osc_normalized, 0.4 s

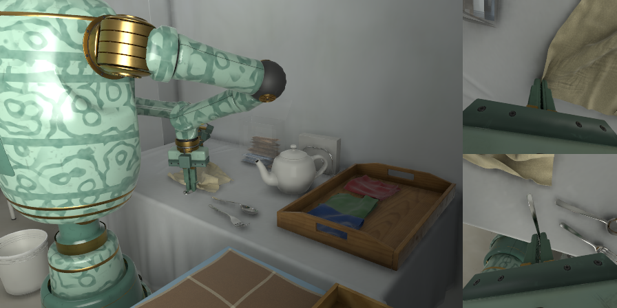R 313 -78 62, 2 2 -100, 54 -84 -1, 5. L 576 159 24, 28 -9 -96, -96 -2 -28, 2. Base. Camera -332 -884 495, 68 66 -31, 69 -72 -5

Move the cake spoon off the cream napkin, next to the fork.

[-0.027, -0.093, -0.002, 0.002, -0.014, 0.396, 0.92, 0.000, 0.000, 0.000, 0.000, 0.000, 0.000, 0.95, 0.000, 0.000, 0.000]
